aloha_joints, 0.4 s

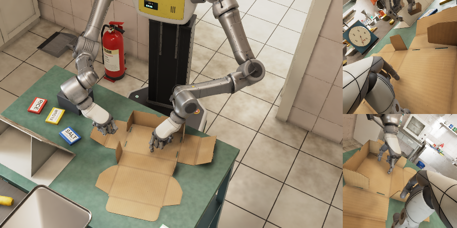R joints 50 12 -15 74 57 -89 -40, 725 -47 920, -2 5 -100, 24 97 4, 22, tips 15 24 122, 17 77 123, 6 47 80, -11 43 72. L joints 37 44 -48 103 45 -58 20, 663 176 842, 0 0 -100, -80 60 0, 48, tips 12 -9 133, 16 -98 136, 6 -47 80, -11 -43 71. Torso joints 753. Base. Camera 1778 467 2362, -64 -15 -75, -28 96 5
[0.650, 0.773, -0.846, 1.796, 0.783, -1.004, 0.349, 0.46, 0.012, -0.009, 0.133, 0.016, -0.098, 0.136, 0.006, -0.047, 0.080, -0.011, -0.043, 0.071, 0.878, 0.207, -0.269, 1.299, 1.003, -1.547, -0.697, 0.21, 0.015, 0.024, 0.122, 0.017, 0.077, 0.123, 0.006, 0.047, 0.080, -0.011, 0.043, 0.072, 0.753, 0.000, 0.000, 0.000]

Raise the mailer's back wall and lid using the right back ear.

[0.586, 0.717, -0.836, 1.870, 0.579, -1.107, 0.575, 0.49, 0.011, -0.005, 0.134, 0.016, -0.097, 0.136, 0.007, -0.047, 0.080, -0.010, -0.043, 0.072, 1.116, 0.165, -0.391, 0.905, 1.164, -1.509, -1.011, 0.21, 0.016, 0.024, 0.122, 0.017, 0.077, 0.123, 0.006, 0.048, 0.080, -0.011, 0.043, 0.072, 0.753, 0.000, 0.000, 0.000]
